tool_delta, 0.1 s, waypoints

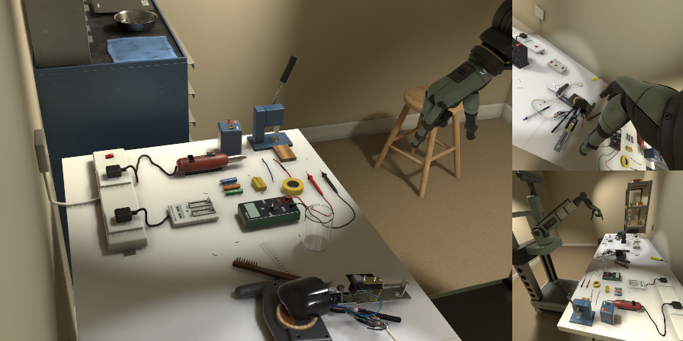R 362 508 895, 0 100 0, -95 0 -31, 71, tips 15 -12 123, 15 105 124, 6 43 76, -10 39 68. Camera 941, 2 55 83, 100 -5 0

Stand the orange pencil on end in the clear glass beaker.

R499501504500500500497t500503501i500497501m500500499r500501499
